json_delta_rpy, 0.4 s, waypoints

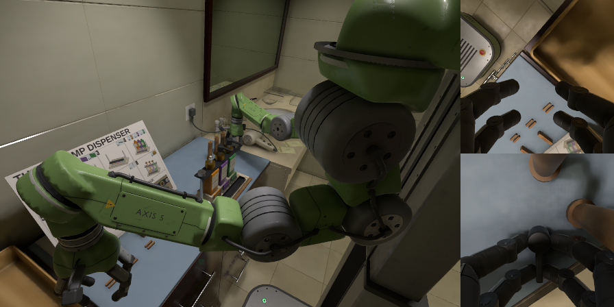R 540 -426 34, 2 2 -100, 78 -63 0, 18, tips 19 -15 146, 18 19 146, -18 11 146, -18 -7 146. L 391 415 182, 1 0 -100, 75 66 1, 36, tips 18 26 146, 18 -27 146, -18 -25 146, -18 26 146. Base. Camera 94 529 650, 37 -77 -52, -88 -48 8

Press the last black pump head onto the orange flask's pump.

{"right": {"position": {"x": 0.2, "y": -0.1, "z": 40.5}, "grip": 0.02, "thumb": {"thumb_x": 0.0, "thumb_y": 16.0, "thumb_z": -7.2}, "index": {"index_x": 0.0, "index_y": -23.2, "index_z": -9.5}, "middle": {"middle_x": 0.0, "middle_y": -23.0, "middle_z": -12.1}, "ring": {"ring_x": 0.0, "ring_y": 23.1, "ring_z": -13.2}}, "left": {"position": {"x": 0.1, "y": 0.1, "z": 0.2}, "grip": 0.28, "index": {"index_x": 0.0, "index_y": -0.3, "index_z": 0.0}, "middle": {"middle_x": 0.0, "middle_y": -0.3, "middle_z": 0.1}, "ring": {"ring_x": 0.0, "ring_y": 0.1, "ring_z": -0.1}}, "base": {"forward": 0.1, "left": 0.1, "turn_left": 0.0}}
